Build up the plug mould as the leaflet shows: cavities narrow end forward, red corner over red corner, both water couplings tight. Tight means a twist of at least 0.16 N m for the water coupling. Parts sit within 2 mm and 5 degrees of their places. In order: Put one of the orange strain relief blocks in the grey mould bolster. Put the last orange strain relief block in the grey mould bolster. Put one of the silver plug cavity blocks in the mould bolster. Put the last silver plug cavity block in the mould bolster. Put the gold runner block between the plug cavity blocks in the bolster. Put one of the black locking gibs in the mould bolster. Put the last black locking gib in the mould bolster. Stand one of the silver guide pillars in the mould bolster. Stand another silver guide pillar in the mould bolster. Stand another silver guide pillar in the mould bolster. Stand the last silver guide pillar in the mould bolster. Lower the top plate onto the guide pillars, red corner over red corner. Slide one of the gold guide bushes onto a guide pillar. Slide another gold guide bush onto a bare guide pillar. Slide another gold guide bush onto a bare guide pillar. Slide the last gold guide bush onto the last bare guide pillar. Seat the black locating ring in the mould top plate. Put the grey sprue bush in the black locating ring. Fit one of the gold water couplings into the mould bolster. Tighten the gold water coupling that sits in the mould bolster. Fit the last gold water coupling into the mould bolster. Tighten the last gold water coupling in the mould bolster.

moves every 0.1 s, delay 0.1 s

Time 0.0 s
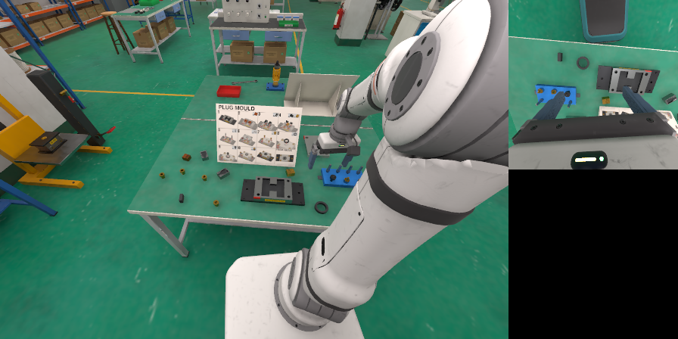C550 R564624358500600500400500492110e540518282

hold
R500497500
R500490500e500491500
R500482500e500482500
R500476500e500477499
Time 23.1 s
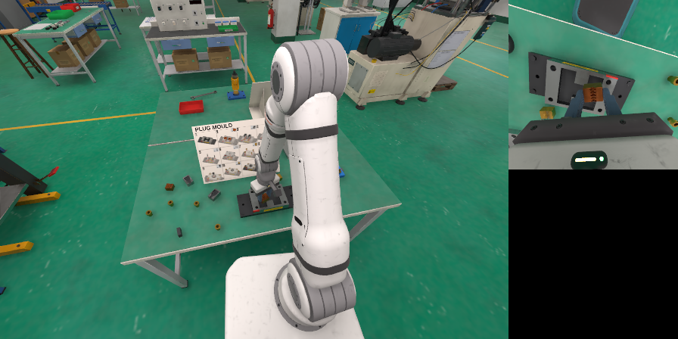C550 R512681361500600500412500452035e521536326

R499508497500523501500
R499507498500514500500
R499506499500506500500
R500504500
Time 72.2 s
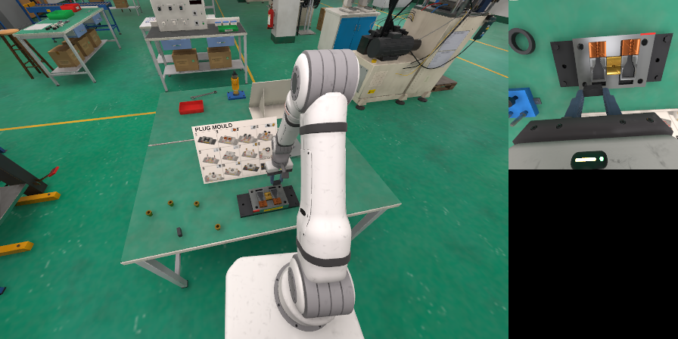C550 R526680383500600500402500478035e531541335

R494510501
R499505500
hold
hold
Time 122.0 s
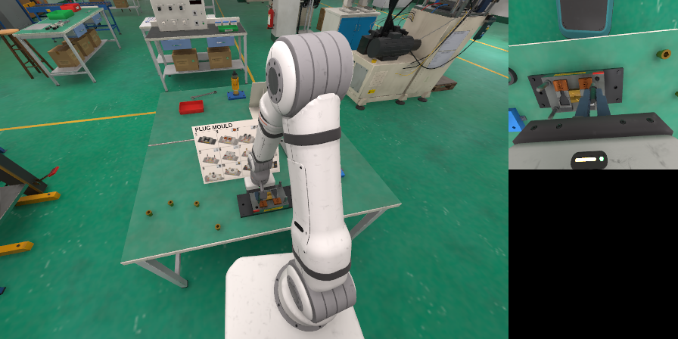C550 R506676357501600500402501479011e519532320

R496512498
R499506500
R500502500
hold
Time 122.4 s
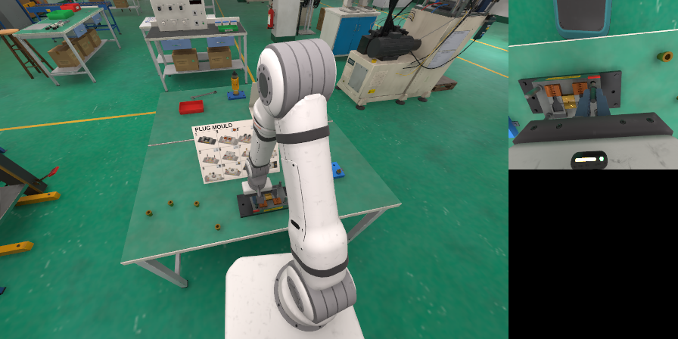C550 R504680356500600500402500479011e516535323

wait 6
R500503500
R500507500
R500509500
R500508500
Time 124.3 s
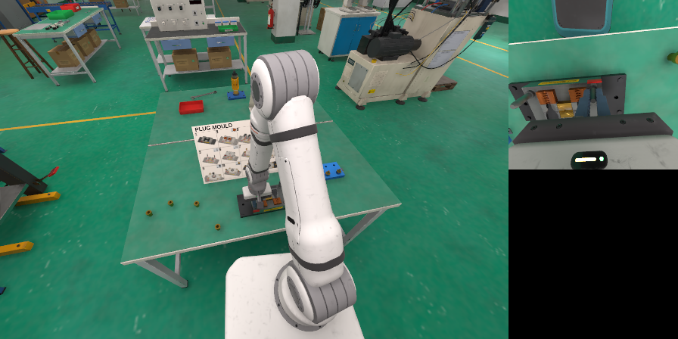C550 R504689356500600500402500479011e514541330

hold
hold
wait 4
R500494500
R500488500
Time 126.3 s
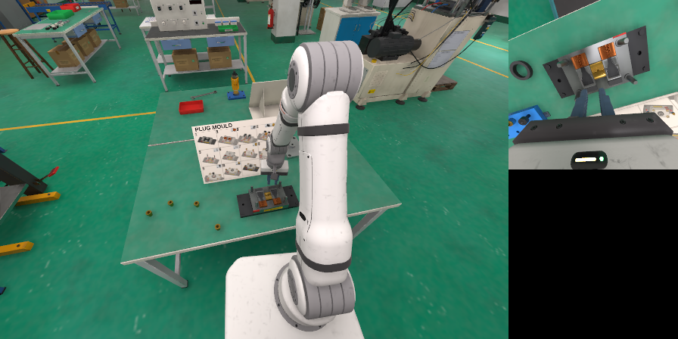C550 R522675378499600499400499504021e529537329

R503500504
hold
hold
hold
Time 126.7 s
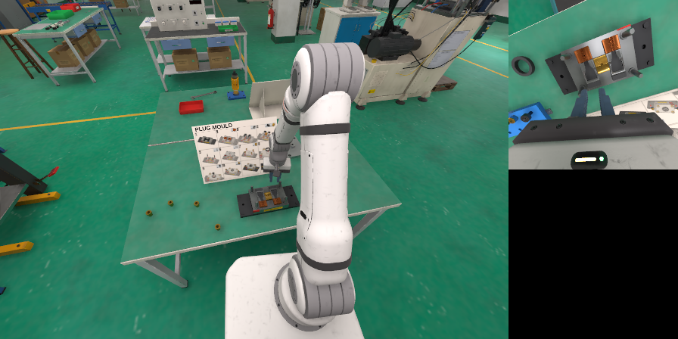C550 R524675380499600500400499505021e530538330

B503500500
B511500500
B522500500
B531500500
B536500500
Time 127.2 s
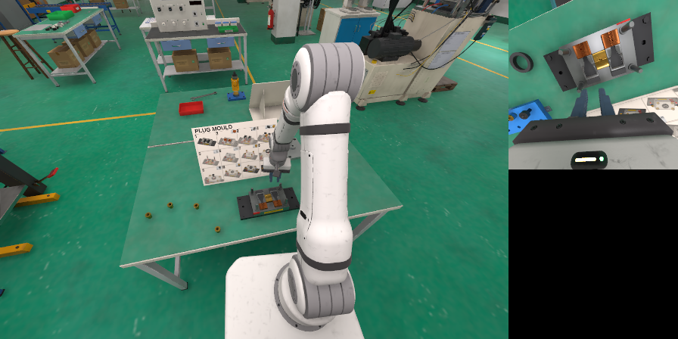C550 R524675380499600500400499504021e530538331

B536500500
B532500500
B524500500
hold
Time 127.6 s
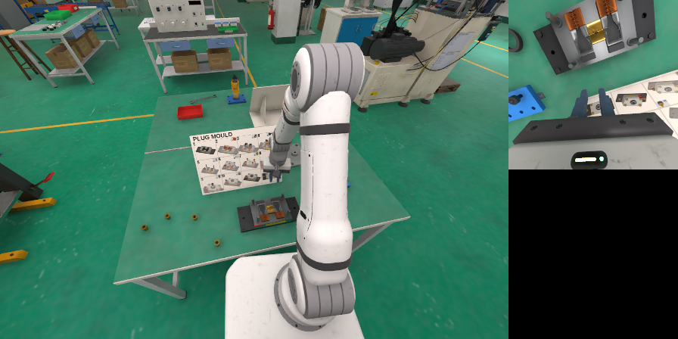C550 R524675380499600500400499504021e530538330

hold
hold
hold
hold
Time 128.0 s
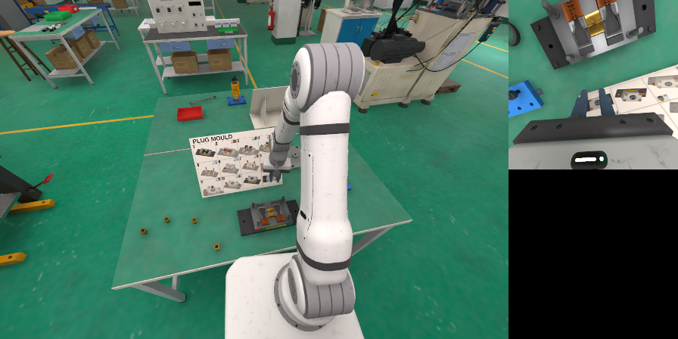C550 R524675380499600500400499504021e530538331

hold
hold
hold
R506501503500500500535
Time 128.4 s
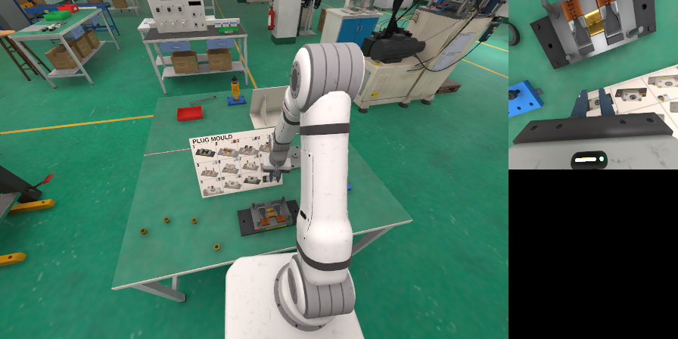C550 R524675380499600500400499504021e530538330

R514502506500501500500
R527503512500506500500
R536505517500511500500
R543506524500516500500
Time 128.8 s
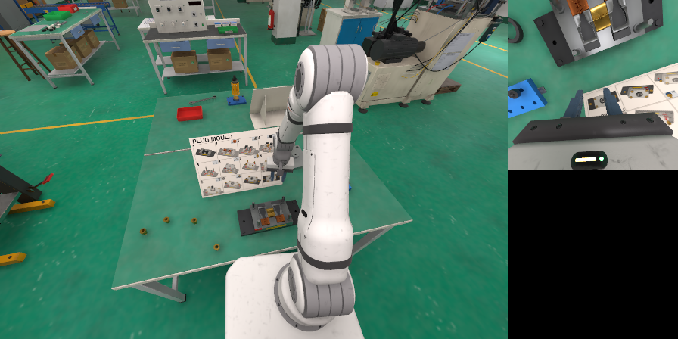C550 R530676383499600500400499508042e533539332

R544507529500519500500
R542506534500521499500
R538506538500522499500
R533506542500522499500
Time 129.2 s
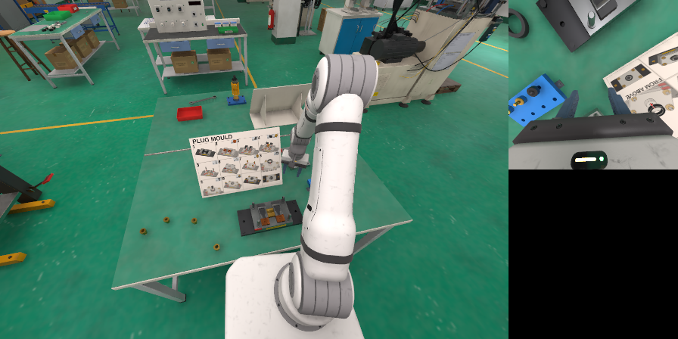C550 R547678394499600499406499533056e543545339

R529507545501522500500
R523507549501522500500
R517507551501522500500
R510508552500522499500
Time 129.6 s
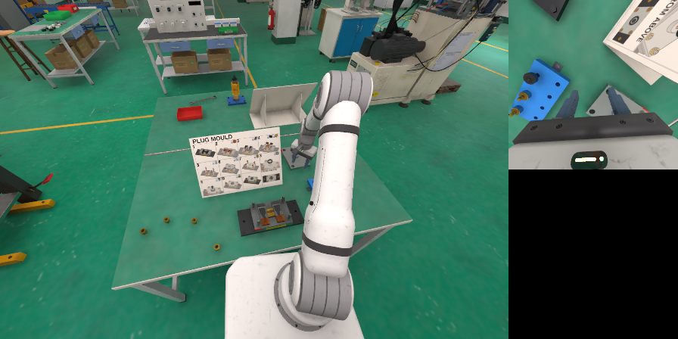C550 R560681413499600500421500561056e549556348

R506510551500521499500
R501513548501518500500
R499516542501514500500
R497518531501509500500
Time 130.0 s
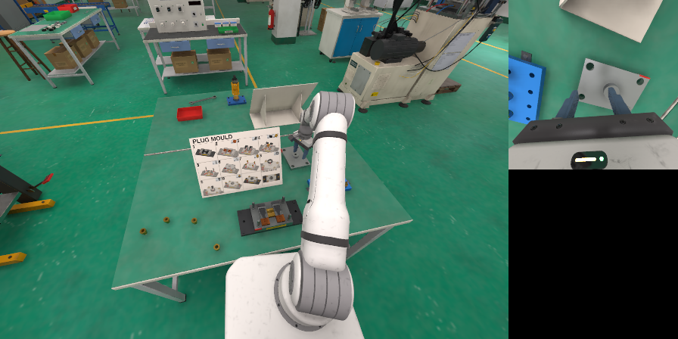C550 R563685434500600499442500582056e551573359

R497519521501505500500
R498515512
R499510505
R500505501
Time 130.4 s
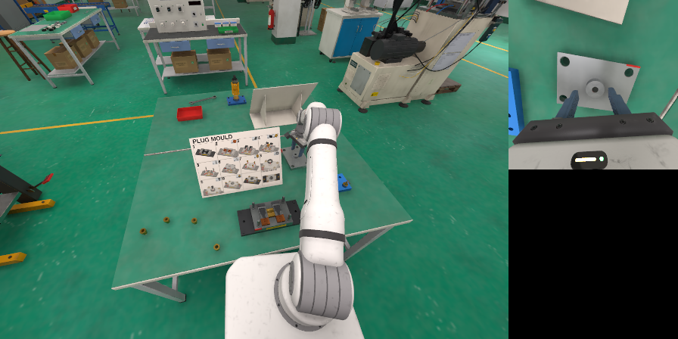C550 R562693444500600500450500587056e551587364

hold
R500500500
hold
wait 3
R499505500
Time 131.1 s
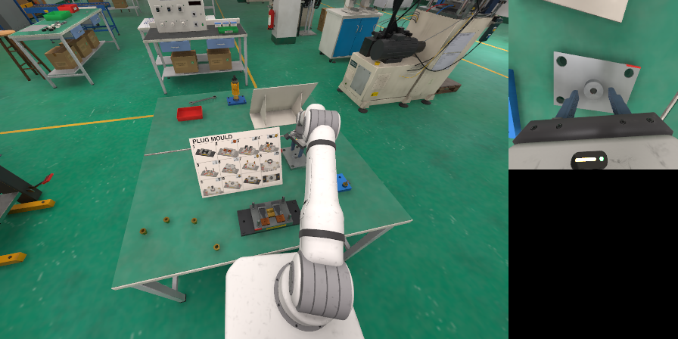C550 R562694444500600500450500587056e551588365

R498511500
R498514500
R500511500
R500506500
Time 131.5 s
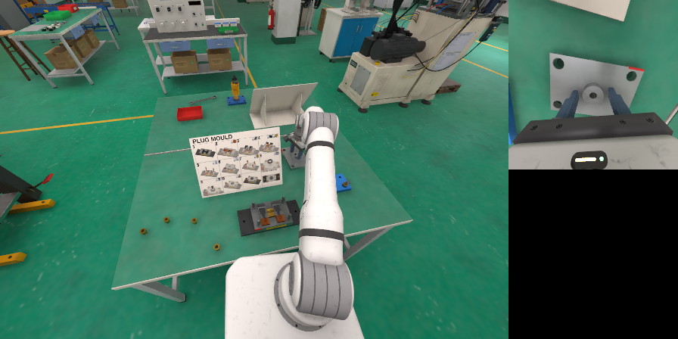C550 R561698444500600500450500587056e550590366

hold
hold
R500499500500500499460
R500499500500500499460
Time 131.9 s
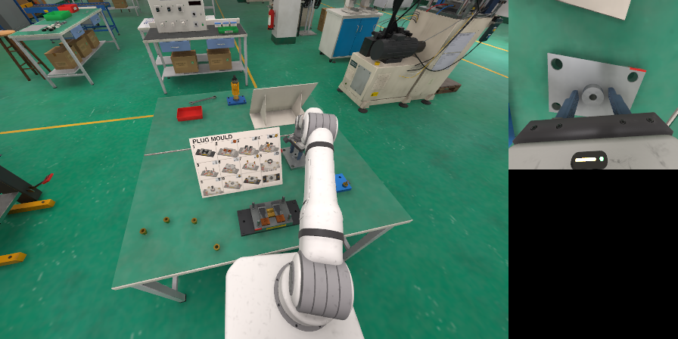C550 R561699444500600500450500587056e550591366

R500500500500500500460
R500500499500500500460
R500500500500500500460
hold
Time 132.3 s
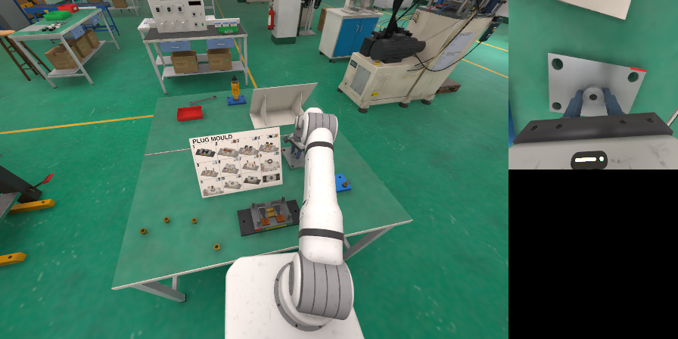C550 R561699444500600500450500587038e550591366

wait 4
R501492499
R502483496500499500500
R508470485500496500500
R513461472500493500500
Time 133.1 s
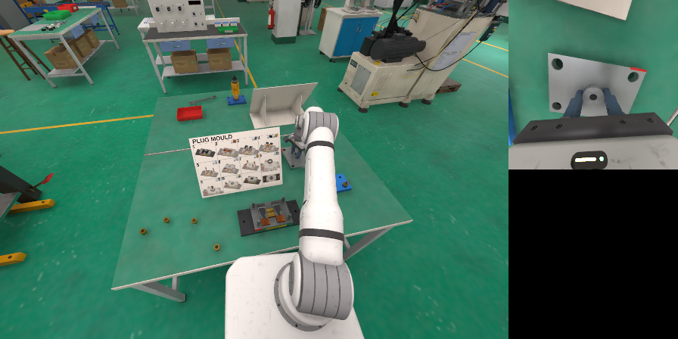C550 R562698443500600500450500586038e550589365

R518460460500488500500
R520467453500483500500
R519475447500479500500
R516480444500479500500
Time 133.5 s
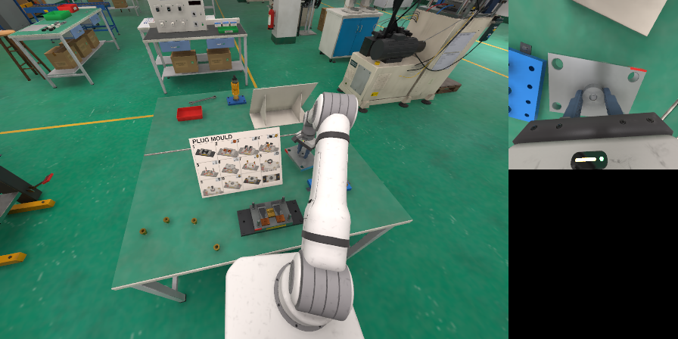C550 R568684429500600500436500577038e554569356

R512483443500479500500
R508484443499479500500
R503485444499479500500
R497486445500479500500
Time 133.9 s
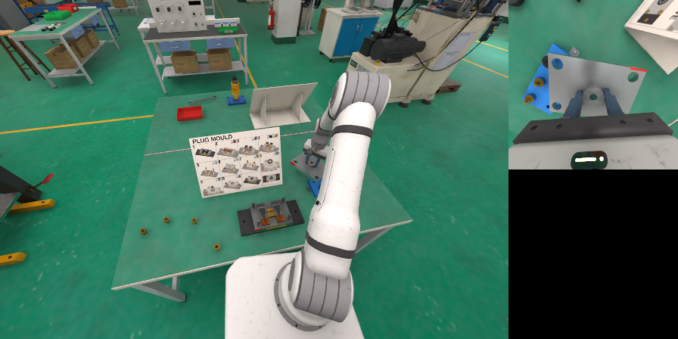C550 R574678406500600501415500553038e557552343

R490486446500479499500
R484486447499480499500
R478487452499481500500
R473487456499481500500
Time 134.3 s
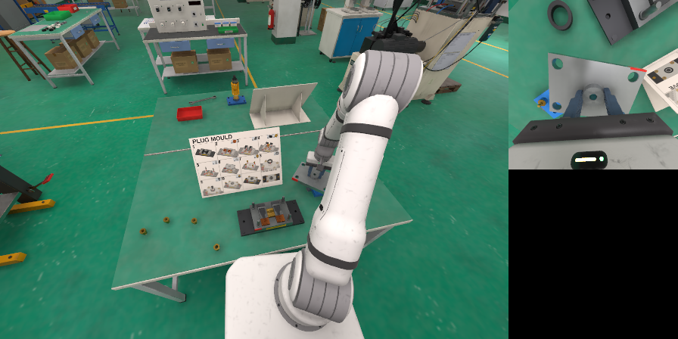C550 R570674384501600501403500525038e554540330

R468487460500481500500
R462487462500480500500
R457487464500479500500
R453487467499479500500
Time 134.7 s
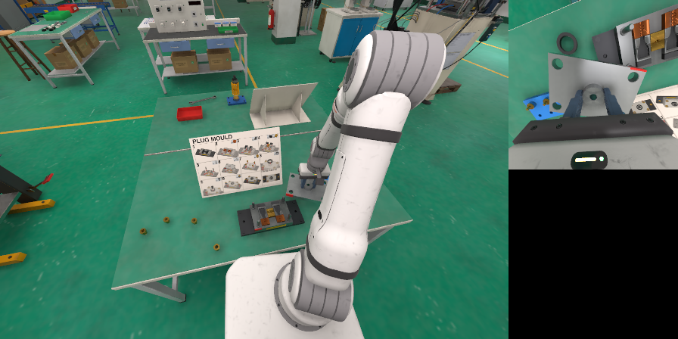C550 R557670367500600501400500497038e547531319

R450488471500479500500
R448491475500479501500
R448497479500483501500
R452502482499487500500
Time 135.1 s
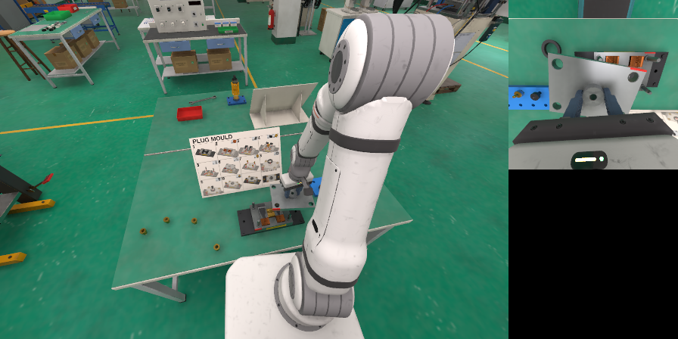C550 R537666354500600501406500467038e537525309

R462510487499492500500
R473515492
R486515496
R494510499500500500500
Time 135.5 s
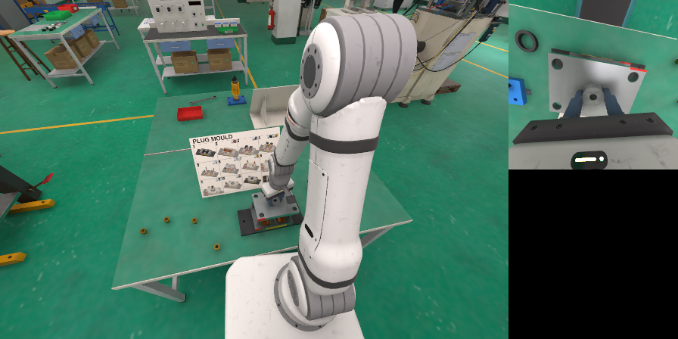C550 R521670348500600500411500455038e528527311

hold
R500499500
hold
hold
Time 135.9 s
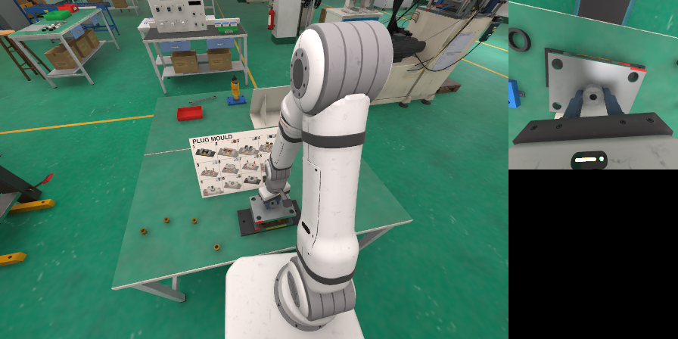C550 R520674348500600500411500455038e527528314

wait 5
R500501500
R499505500
R499506500500500501500
R500505499
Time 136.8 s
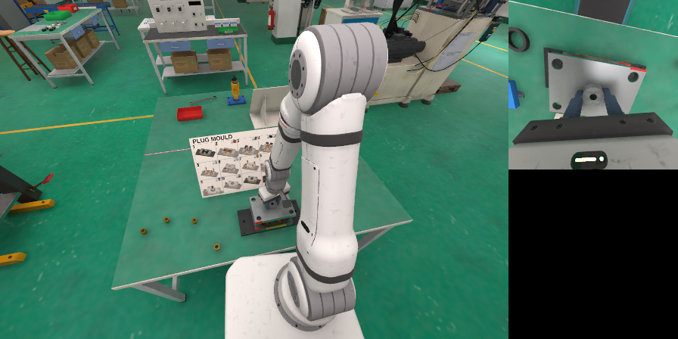C550 R520676348500600500411500455038e526529316

R501508499
R500512499
R500515500
R500514500
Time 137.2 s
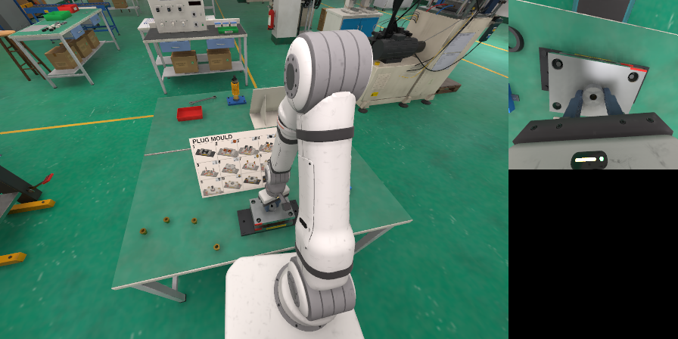C550 R520680348499600500411499455038e526532322

R500509499
R500507499500500500512
hold
hold
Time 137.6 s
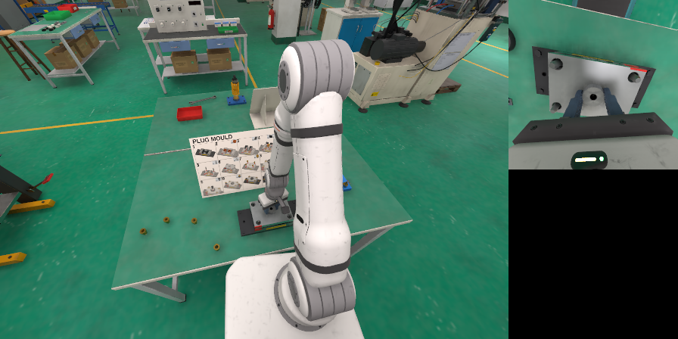C550 R520686348499600501411500455041e524536327

R500500500
hold
hold
R500493500
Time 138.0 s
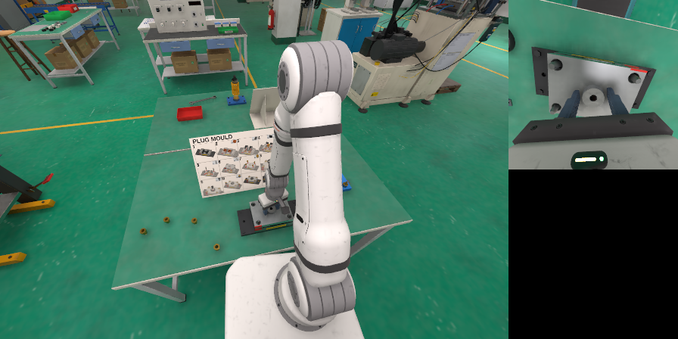C550 R520686348499600500411500455050e524537328

R499485500500500500490
R495476499
R487471499
R472474499
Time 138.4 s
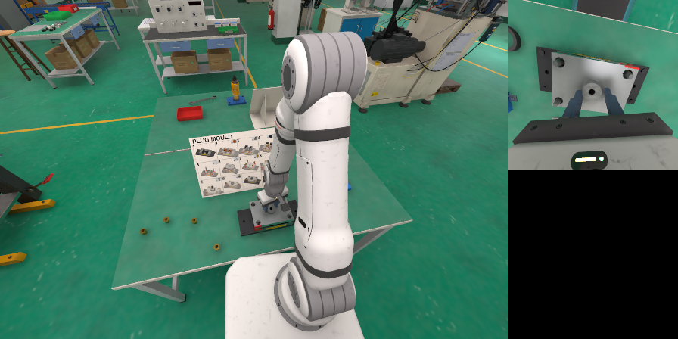C550 R518679348499600501411500455040e525533322

R458482498
R448491498
R445497498
R444501498
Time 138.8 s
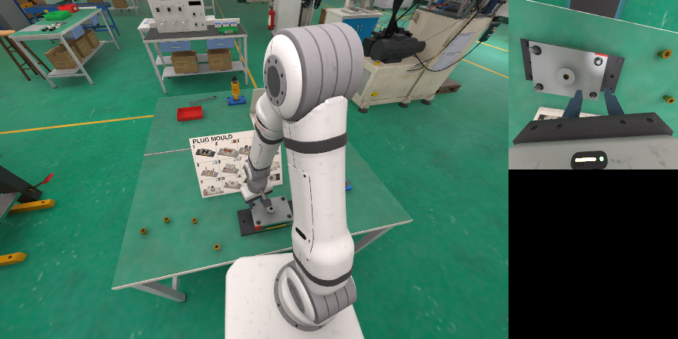C550 R501672347500600501411500455040e518529313

R444504498
R443506498
R444507497
R444507498
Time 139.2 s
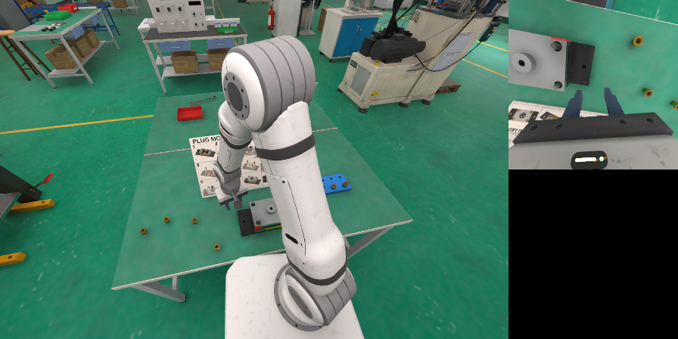C550 R477674346500600501411500455040e505532312

R444508498
R444508498
R444507498499500500500
R444507498
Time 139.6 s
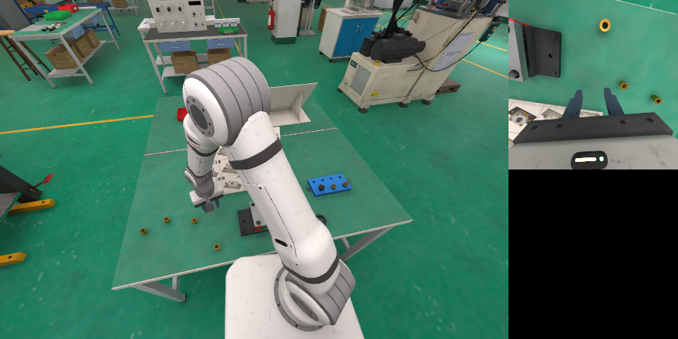C550 R454677345500600500411500455040e492538312

R444507498
R444508497
R445509498
R445511498
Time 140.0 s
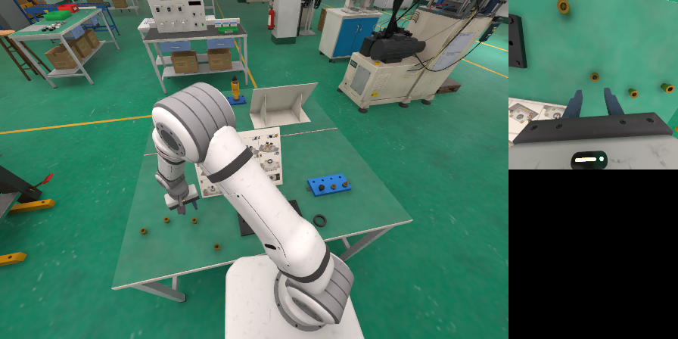C550 R431680345501600500411501455040e479546312

R447514498
R451518498
R457521498
R468523499
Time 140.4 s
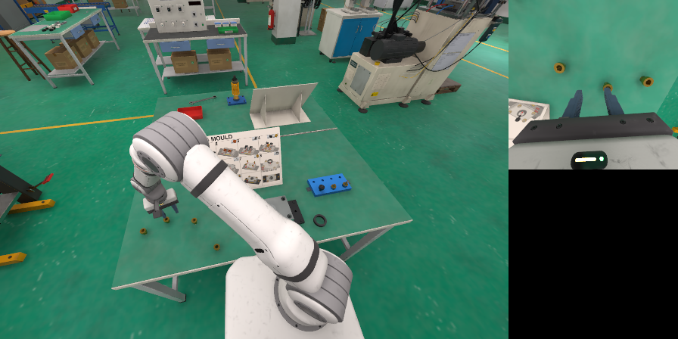C550 R410687344501600500411501455040e466558312

R480523499
R490518500
R496512500
R500506500
